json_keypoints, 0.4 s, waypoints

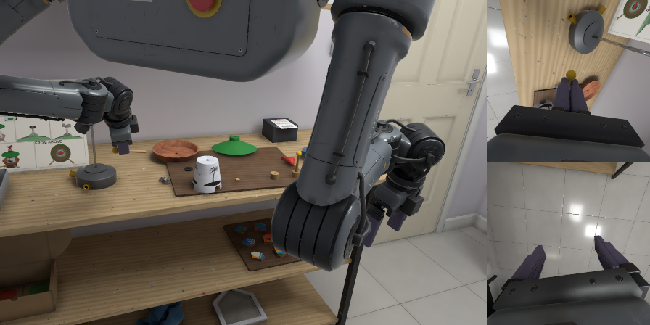R 248 -309 135, 9 13 -99, 87 -48 2, 94. L 277 386 162, 45 30 -84, 59 61 53, 7. Base. Camera -509 -285 576, 85 34 -40, 39 -92 7
{"right": {"points": [236.5, -324.0, 253.2, 197.9, -281.1, 133.5, 297.7, -336.2, 135.8]}, "left": {"points": [222.5, 350.3, 262.7, 284.7, 394.0, 168.9, 269.0, 377.6, 154.7]}, "base": [0.0, 0.0, 0.000]}

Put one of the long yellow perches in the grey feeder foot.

{"right": {"points": [236.7, -324.1, 253.4, 198.1, -281.3, 133.7, 297.9, -336.4, 136.1]}, "left": {"points": [183.1, 383.4, 225.1, 222.5, 448.1, 131.5, 222.6, 430.4, 121.5]}}
